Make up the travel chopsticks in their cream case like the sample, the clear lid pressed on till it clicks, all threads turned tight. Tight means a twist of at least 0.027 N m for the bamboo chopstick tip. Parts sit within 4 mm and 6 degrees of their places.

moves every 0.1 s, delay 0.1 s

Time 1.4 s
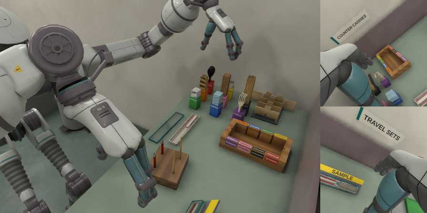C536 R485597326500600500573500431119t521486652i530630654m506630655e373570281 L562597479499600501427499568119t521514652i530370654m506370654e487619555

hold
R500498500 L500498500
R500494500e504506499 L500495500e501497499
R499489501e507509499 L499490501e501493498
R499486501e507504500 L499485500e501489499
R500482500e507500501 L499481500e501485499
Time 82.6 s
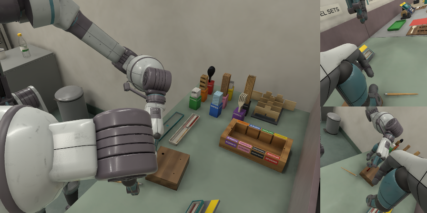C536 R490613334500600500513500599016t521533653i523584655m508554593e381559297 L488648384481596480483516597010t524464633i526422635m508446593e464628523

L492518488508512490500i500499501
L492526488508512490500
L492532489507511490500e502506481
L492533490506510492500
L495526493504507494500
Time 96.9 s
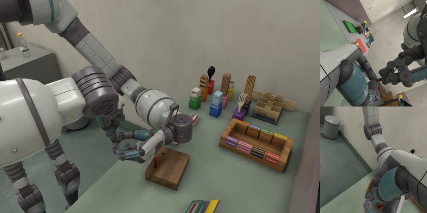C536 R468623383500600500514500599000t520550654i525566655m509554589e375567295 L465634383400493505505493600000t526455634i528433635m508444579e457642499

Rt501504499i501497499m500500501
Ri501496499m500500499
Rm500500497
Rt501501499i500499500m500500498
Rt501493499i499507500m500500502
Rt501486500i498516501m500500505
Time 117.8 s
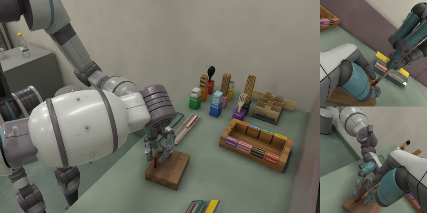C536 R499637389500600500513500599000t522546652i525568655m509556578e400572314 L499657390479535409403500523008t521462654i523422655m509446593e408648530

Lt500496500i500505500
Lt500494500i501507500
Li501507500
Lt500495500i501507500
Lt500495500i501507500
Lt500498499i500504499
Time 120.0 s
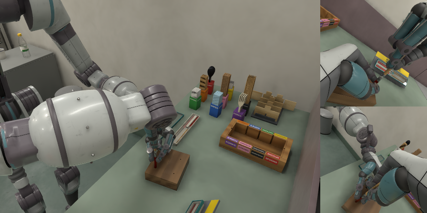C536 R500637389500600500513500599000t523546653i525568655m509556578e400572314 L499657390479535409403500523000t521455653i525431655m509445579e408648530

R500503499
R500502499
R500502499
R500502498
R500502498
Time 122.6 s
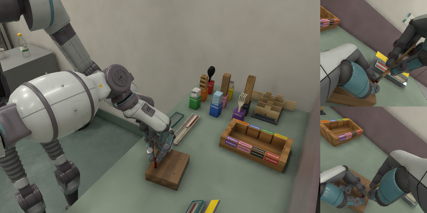C536 R499639387500600502585501447000t523546653i525568654m509556578e401574316 L499657390479535409403500523000t521454653i524431655m509444578e408648530

R500501501498539501500t500504499i500495499e526516534
R499502501498519501500t501500500i500501500
Rt500499500
R499501499499500501500
R500500500499495501500t500499500i500501500
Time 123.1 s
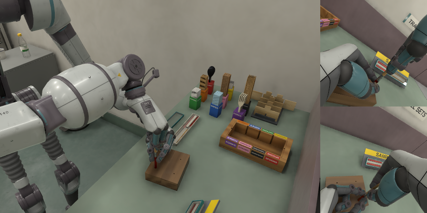C536 R499639387501600500552500415000t522544653i525570655m509556578e408579325 L499657390479535409403500523000t521454653i524431655m509444578e408648530

R501500501500490500500t501499500
R501500500500477500500t501496500i500504500e487488481
R500500499500460500500
R499499498500450500500t499498500i499504500m500498503e470477463
R499500499501447500500t499499500i499503500m500498509
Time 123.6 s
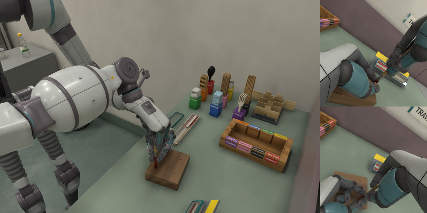C536 R499639388500600499584500446004t523540653i525573655m509556578e400571313 L499657390479535409403500523000t521454653i524431655m509444578e409648530

R500499500502450500500m500498509e474477471
R500500500502455500500t499500500m500500505
R501499500502459500500m500500503
R501499500502465500500m500500503e496472492
R501498499502470499500e502469497
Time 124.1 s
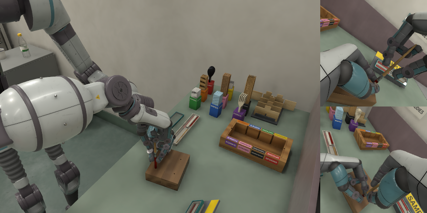C536 R499639388499600498596501528004t522540653i524576655m509554588e392558304 L499657390479535409403500523000t521454653i524431655m509444578e408648530

R501498499502473500500m500500503
R501500500501474500500i500501500m500500503
R501500500501473500500m500501503
R501499500501473500500
R501500501501473500500e502535507
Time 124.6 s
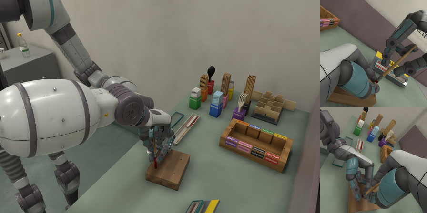C536 R499639387500600499569500572005t521540653i524577655m509554593e394556305 L499657390479535409403500523000t521454653i525431655m509444578e408648530

R501500502500471501500e504548513
R500501500500466501500
R501500500500461500500
R501500501499455501500
R500501502499450501500
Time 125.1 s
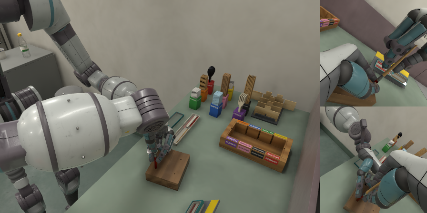C536 R500639388501600500513500599005t521540653i524577655m509555593e402572316 L499657390479535409403500523000t521454653i525431655m509444578e408648530

R500500502499448501500e542494544
R499500502498447501500
R500499501498447501500e540484548
R499501501498448501500
R500499500498463501500
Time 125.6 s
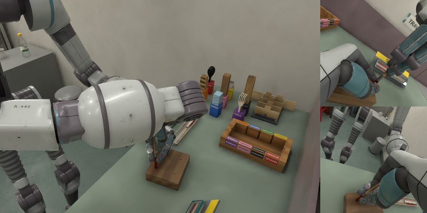C536 R499639388501600502425499566005t521540653i524577655m509555593e422568339 L499657390479535409403500523000t521454653i525431655m509444578e408648530

R500499500497484501500
hold
hold
R499502500
R498504502t500501500i500499500
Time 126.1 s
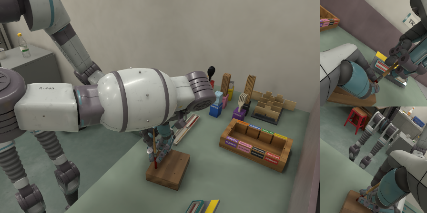C536 R499639388500600500411500547005t521540653i524577655m509555593e424567342 L499657390479535409403500523000t521454653i525431655m509444578e408648530

R498503502500501500500t500505500i500496500 Lt503489496
R499501501e499497498
R500500500500501500500t500504500i500496500
R500500499500501500500t500499500i501496500
R500501500500502500500i501496500
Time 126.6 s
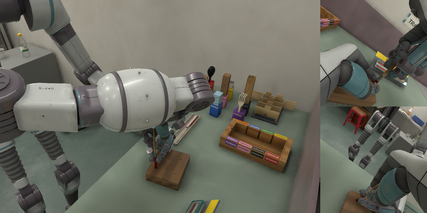C536 R499640389500600500412500548000t522544653i524572655m509555593e424567342 L499657390479535409403500523000t521454653i525431655m509444578e408648530

R500500500500502500500i501496500
R500500499500502500500i500496500
R500500498500503500500i500496500
R501500498500508500500t500503499i500498499m500500499
R501500498500516500500t501508498i501494497m500500497
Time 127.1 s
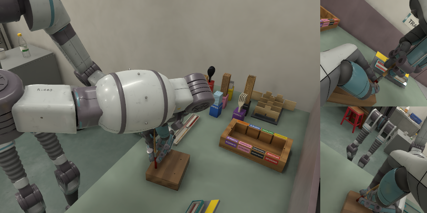C536 R499640388500600500415500552000t521542653i525568655m509555593e423567340 L499657390479535409403500523000t522454653i525431655m509444578e408648530

R501501498500531500500t501512497i502490496m500499496e482508475
R500500499501544500500i502489496m500499496
R500499498501550499500m500500496e463511456
R500499498501552499500m500500496
R500499499501551499500m500500496e459504457
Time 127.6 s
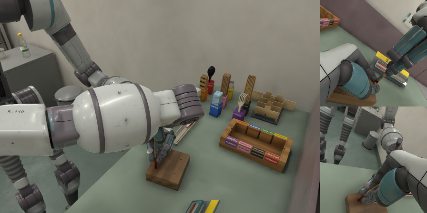C536 R499640388500600498469502595000t521545653i525568655m509554587e408572322 L499657390479535409403500523000t522454653i525431655m509444578e409648530

R500500499502549499500m500500496
R501498499502544499500e468488466
R499499499502538499500t502509497m500500496e476479473
R499499499501535498500
R499500500501532499500
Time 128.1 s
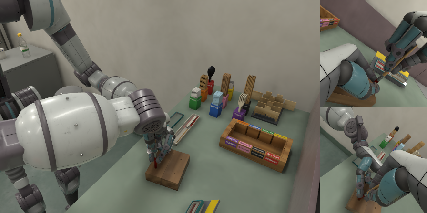C536 R499640387499600499549501587000t521545653i525568655m509554581e394565307 L499657390479535409403500523000t522454653i525431655m509444578e408648530

R499500501501529499500m500501498e494474489
R500500500500527499500
R500499500500527499500
R499500500500528500500e497498498
R499500499500529500500
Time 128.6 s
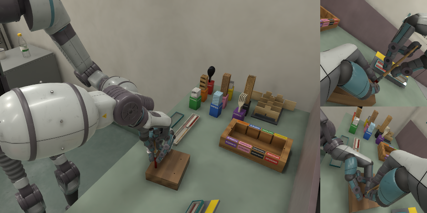C536 R499640388499600500587501549000t521545653i525568655m509555579e392557303 L499657390479535409403500523000t522454653i525431655m509444578e408648530

R499499500499529499500
R499501500499533500500e503520506
R500500500499540500500
R500500500499545500500e517522519
R500500501499548500500
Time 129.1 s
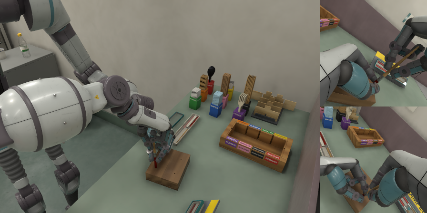C536 R499640387499600501599501486000t521545653i525567655m509555579e395568308 L499657390479535409403500523000t522455653i525431655m509444578e408648530

R500499501498551500500t503510497e530521534
R499501501498552501500
R499500502498544501500t502506498i501494498e529518537
R499500502498525501500t500501500i500499500
R500499500498509501500t499500500i500501500
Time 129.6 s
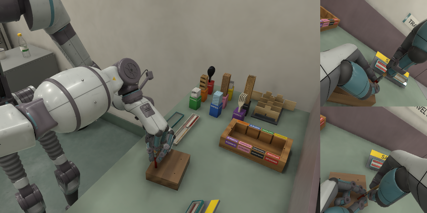C536 R499640387501600502555501416000t521544653i525568655m509555579e407578324 L499657390479535409403500523000t522455653i525431655m509444578e408648530

R499500499498501501500t500499500
R499500500499496500500i500501500
R500500501500491500500t501499500i500501500
R500500500500482500500t500496500i499504500
R500500499500466500500e481482473
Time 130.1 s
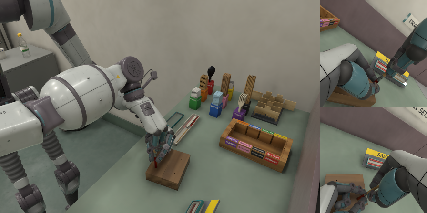C536 R499640387500600500560500420000t521543653i525570655m509555579e406576321 L499657390479535409403500523000t522454653i525431655m509444578e408648530

R500499499500453500500t500498500i499504500m500500501
R500499499501448500500i499503500m500501505e469476464
R500500499501449500500i500503500m500499505
R501498500502453499500i500502500e478477476
R500500500502457500500m500497506
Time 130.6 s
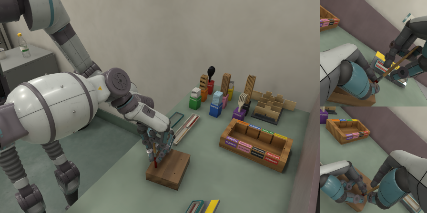C536 R499640387499600498600501494005t521540653i524575655m509555584e394563306 L499657390479535409403500523000t522454653i525431655m509444578e408648530

R500499500502463500500m500498505e494474490
R501499500502470500500m500499505e501470496
R501499499502473500500m500500503
R501499499501474500500
R501500500501474500500m500501502
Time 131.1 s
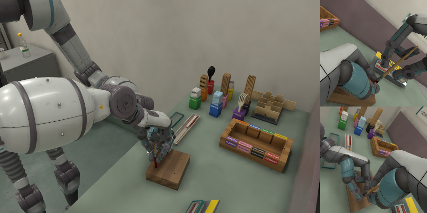C536 R499640387500600499585501553004t521540653i524576655m509553590e394551304 L499657390479535409403500523000t522454653i525431655m509444578e408648530

R501500500501474500500
R501500501501474500500m500501502
R501499501501474500500e503533508
R501499501500470500500e505549515
R500501500500463501500e511555524
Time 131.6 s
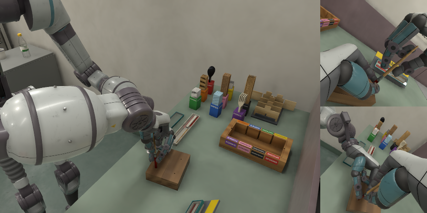C536 R499640388501600500549500587004t521540653i524576655m509554593e395566308 L499657390479535409403500523000t522454653i525431655m509444578e408648530

R500502500500458501500
R500501501499453500500
R501499502498449500500
R500501502498448501500e544490546
R500501501498448501500
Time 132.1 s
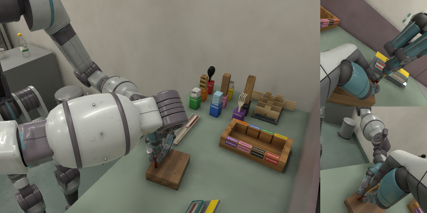C536 R499640388501600501466499594004t521540653i524576655m509554593e412574327 L499657390479535409403500523000t522454653i525431655m509444578e408648530

R500500501498447501500e538482546
R499500501498454501500
R500498500497474501500
R500499499497491500500
hold
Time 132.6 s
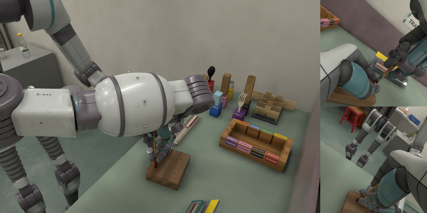C536 R499640389500600501412499548004t521540653i524576655m509554593e424569341 L499657390479535409403500523000t522454653i525431655m509444578e408648530

hold
hold
hold
R501501500
hold
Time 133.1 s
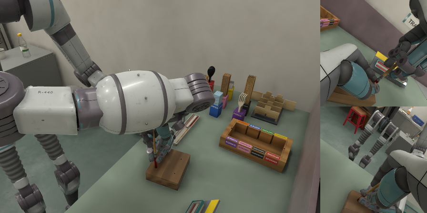C536 R499640388500600500412500548004t521540653i524576655m509554593e424569342 L499657390479535409403500523000t522454653i525431655m509444578e408648530

hold
hold
R499500501500501500500
R497499502t500504500i500496500
R498499501500501500500
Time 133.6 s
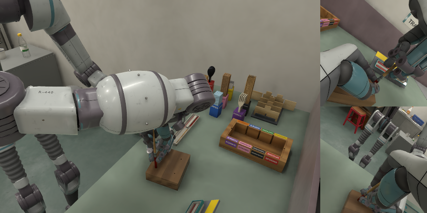C536 R499640388500600500413500548004t521540653i524576655m509554593e423569341 L499657390479535409403500523000t522454653i525431655m509444578e408648530

R499500500500502500500t500504500i500495500
Rt500499500i500495500
R500500500500501500500i500495500
R501500500500502500500i501495500
R501500500500504500500t500502500i500499500
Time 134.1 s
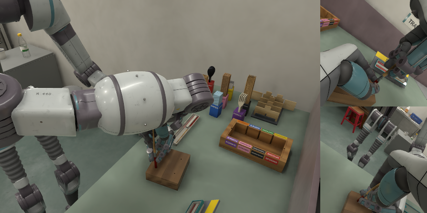C536 R498640389500600500414500551000t521542653i524569655m509554593e423569341 L499657390479535409403500523000t522455653i525431655m509444578e408648530

R501500499500508500500t501507499i501495498m500501499
R502500499500515500500t501511497i501491496m500500496e493502491
R501500500501530500500t502512497i502489496
R501500500501544500500m500500496e471511464
R500501498501551500500i502489496m500500496
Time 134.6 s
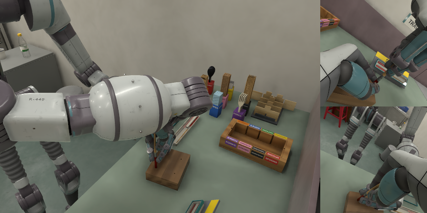C536 R499640389500600499437501577000t521545653i525567655m509554589e416572332 L499657390479535409403500523000t522454653i525431655m509444578e408648530

R500498498501552499500t502510497m500500496e459510455
R500499499502551499500m500500496
R500499499502549499500e460502461
R499500500502544499500m500500496e468490466
R499499500501539499500
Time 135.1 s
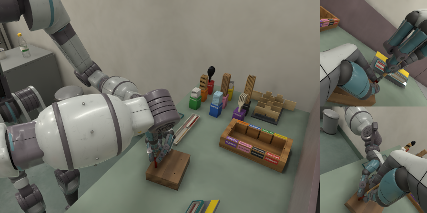C536 R499640388499600499525502597000t520545653i525567655m509554583e397573311 L499657390479535409403500523000t522454653i525431655m509444578e408648530

R500499500501535499500m500500497e481481479
R499500500501532499500m500501498
R500499500501530498500e491476488
R499500500501529499500
R499499500500529500500
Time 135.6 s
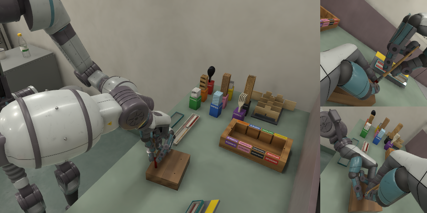C536 R499640388500600500577500564000t520545653i525567654m509555580e391562304 L499657390479535409403500523000t522455653i525431655m509444578e409648530

R498501500500530500500
R499500500500530499500
R499500501499532499500
R499500501499538500500e508520511
R500500501499543500500
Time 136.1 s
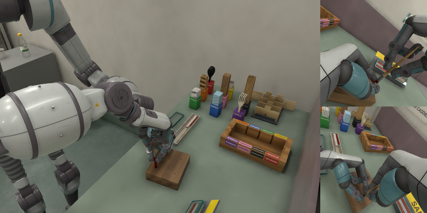C536 R499640387499600501599501511000t520545653i525567655m509555580e391570306 L499657390479535409403500523000t522455653i525431655m509444578e408648530

R500500501499547500500e522521524
R499500502499550500500
R499500501498551500500t504510497i501490496m500501499e532521538
R499500502498550501500t503509498i501491497
R500499502498535501500t502504499i501496499
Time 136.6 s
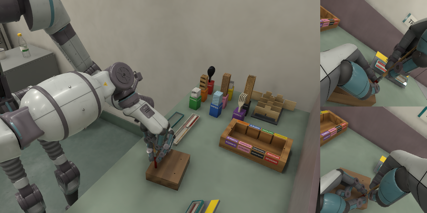C536 R499640387501600502570501429000t520545653i525567654m509556579e404582322 L499657390479535409403500523000t522455653i525431655m509444578e408648530

R500500502498516501500t499500500i501500500m500499501
Rt500499500i500501500
R499500499499499500500
R499500500499493500500t500499500e498493494
R500500500499488500500t500498500i500502500
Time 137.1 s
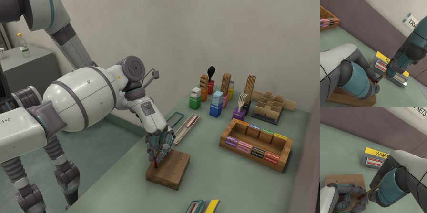C536 R498640388500600500554500416000t520543653i525569655m509555580e406583325 L499657390479535409403500523000t522455653i525431655m509444578e408648530

R501500500500474500500t500495500i499506500m500500503
R500501500500458501500t501496500i499507500e476481466
R499499498501450500500m500499508e471475462
R500499499502448500500t502500500m500500506
R500499500502451499500t501501500m499501505e474478472
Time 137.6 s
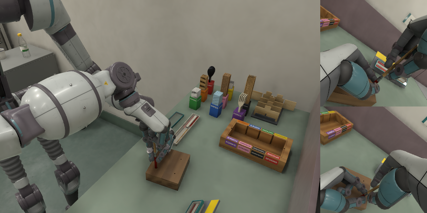C536 R499640388499600499594501467006t520539653i524576655m509554586e395573310 L499657390479535409403500523000t522455653i525431655m509444578e409648530

R500499500502456499500m499501504
R501499500502460500500
R501500500502465500500e497475491
R501499499502470499500m500500502e503470495
R501499499501472500500
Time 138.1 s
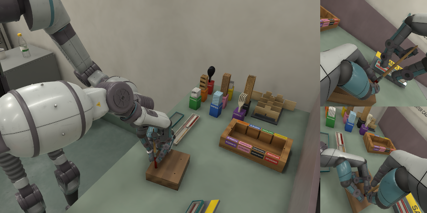C536 R499640388500600499591501541005t521540653i524577655m508555591e392559304 L499657390479535409403500523000t522455653i525431655m509444578e408648530

R501499499501473500500m500499502
R501499500501473500500
R501499500501472500500
R501500501501471501500e504535511
R501501501500468501500e506549518
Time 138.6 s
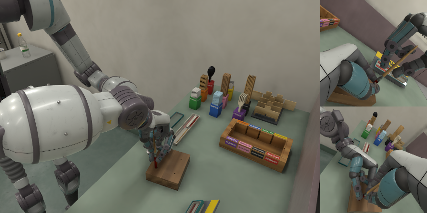C536 R499640388501600499559500581005t521540653i524576655m508554593e394564306 L499657390479535409403500523000t522455653i525431655m509444578e408648530

R500501501500463501500
R500500501500459501500
R500500501499454501500
R500501501499450501500e540497540
R500501502499448501500
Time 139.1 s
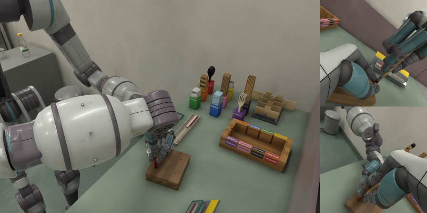C536 R499640388501600500486500599005t521540653i524577655m508554593e407574322 L499657390479535409403500523000t522455653i525431655m509444578e408648530

R500500502499448501500e541487546
R499500501498448501500
R500499500498456501500
R500499501498476501500e516490522
hold
